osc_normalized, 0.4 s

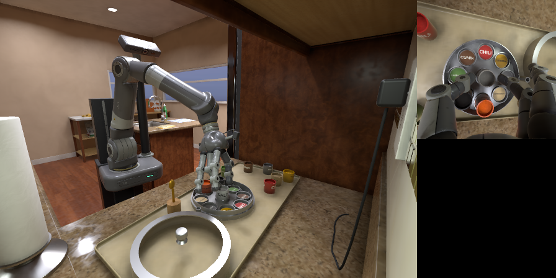R 620 192 77, 44 -6 -90, 26 -95 19, 48, tips 0 -36 176, 30 95 176, 0 35 178, -30 103 173. Camera 1065 -210 371, -77 59 -24, 61 79 -1

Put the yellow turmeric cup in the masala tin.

[0.096, 0.475, 0.165, 0.048, -0.064, 0.143, 0.30, 0.000, -0.016, 0.000, 0.000, 0.141, -0.091, 0.000, 0.008, 0.000, 0.000, 0.087, -0.065]
